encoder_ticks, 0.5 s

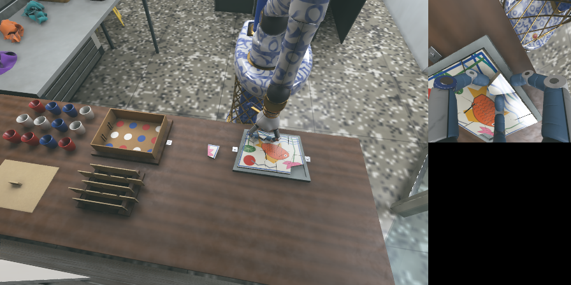R joints -9 37 -4 137 17 7 -127, 361 26 25, 0 -1 -100, -43 90 -1, 40, tips 0 -28 132, 24 14 132, -24 14 132. Torso joints 588. Base. Camera 873 -97 753, -52 -8 -85, -15 99 0
1943,2472,2001,3604,2245,2123,604,40,0,-28,132,24,14,132,-24,14,132,588,0,0,2048

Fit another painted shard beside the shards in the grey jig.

1928,2439,1984,3610,2238,2152,612,40,0,-28,133,24,13,133,-24,13,132,588,0,0,2048
